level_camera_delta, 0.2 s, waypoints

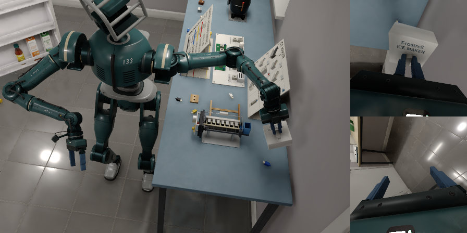R -358 1260 753, 10 71 -70, -59 61 53, 106. L 509 1085 855, 37 90 -22, 93 -37 6, 15. Base. Camera 1371, 5 76 64, 100 -6 0

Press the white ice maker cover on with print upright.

R500500500 L500500500500500500485 B494494500
